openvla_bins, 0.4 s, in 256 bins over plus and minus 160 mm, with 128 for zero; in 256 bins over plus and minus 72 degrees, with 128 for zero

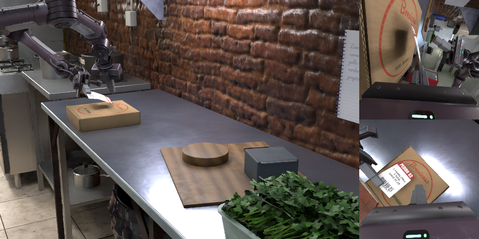R -280 -123 1826, 10 73 68, 98 5 -20, 0. L -392 -113 1887, 39 44 -81, 21 -90 -39, 0. Base. Camera 519, -1 -96 -27

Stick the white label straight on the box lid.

122 135 158 128 128 128 1 129 137 130 126 127 132 0 128 128 128
